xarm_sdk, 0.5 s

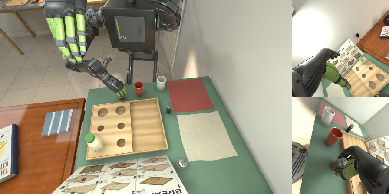R 348 -50 811, -1 -1 -100, 26 97 -1, 34, tips 16 23 124, 21 71 125, 4 73 125, -12 66 122, -28 68 110. L 539 -18 1278, 0 0 -100, -100 0 0, 96, tips 15 12 123, 21 -106 124, 4 -106 125, -13 -107 122, -28 -104 102. Base. Camera 818 195 1465, -57 -10 -82, -13 99 -3
right.set_servo_cartesian([348.4, -50.0, 811.0, -179.6, -0.2, 164.9])
right.set_gripper_position(302)
right.move_thumb(15.6, 23.0, 123.9)
right.move_index(21.4, 71.3, 125.3)
right.move_middle(3.9, 73.0, 125.4)
right.move_ring(-12.4, 66.1, 121.9)
right.move_little(-27.6, 67.9, 109.5)
left.set_servo_cartesian([539.4, -18.3, 1277.5, 179.9, 0.1, -90.0])
left.set_gripper_position(850)
left.move_thumb(15.0, 12.0, 123.1)
left.move_index(21.1, -105.6, 124.2)
left.move_middle(4.0, -106.2, 125.3)
left.move_ring(-12.6, -106.9, 121.5)
left.move_little(-28.2, -104.4, 102.2)
base.move(0.0, 0.0, 0.0)

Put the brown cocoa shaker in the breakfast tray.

right.set_servo_cartesian([382.7, -42.0, 852.7, -179.6, -0.3, 161.2])
right.set_gripper_position(171)
right.move_thumb(17.4, 46.5, 117.1)
right.move_index(20.9, 55.5, 121.3)
right.move_middle(4.6, 64.1, 122.5)
right.move_ring(-12.5, 66.1, 121.9)
right.move_little(-27.5, 66.9, 109.5)
left.set_servo_cartesian([539.2, -18.3, 1277.7, 180.0, 0.1, -90.0])
